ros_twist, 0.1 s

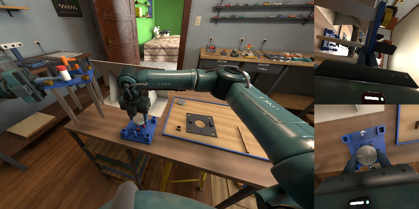R 471 -20 82, 14 -7 -99, -45 -89 0, 57. L 558 246 254, 14 -99 1, -1 1 100, 8. Base. Head -13 38. Camera 114 -20 434, 77 -18 -62, -23 -97 0

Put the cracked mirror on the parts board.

right_twist: {linear: {x: 0.000, y: 0.000, z: 0.000}, angular: {x: 0.00, y: 0.00, z: 0.00}}
right_gripper: {position: 0.047}
left_twist: {linear: {x: 0.000, y: 0.000, z: 0.000}, angular: {x: 0.00, y: 0.00, z: 0.00}}
left_gripper: {position: 0.000}
cmd_vel: {linear: {x: 0.000, y: 0.000}, angular: {z: 0.00}}
head: {pan: 0.00, tilt: 0.00}
